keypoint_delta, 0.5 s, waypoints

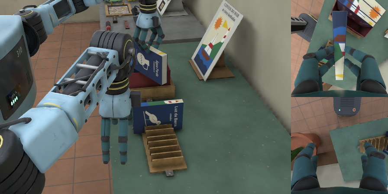R -69 482 572, 0 100 0, 6 0 100, 112, tips 19 -66 131, 19 66 131, -19 66 131, -19 -66 131. L 4 495 1096, 0 100 0, 79 0 61, 19, tips 19 17 129, 19 -18 130, -19 -18 130, -19 18 130. Base. Camera 764, -1 55 84, 100 2 0

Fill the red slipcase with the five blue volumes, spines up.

R500500500500500500500500500 L484500585467500502533500502t500475486i500539474m500540473r500461475 B500500500
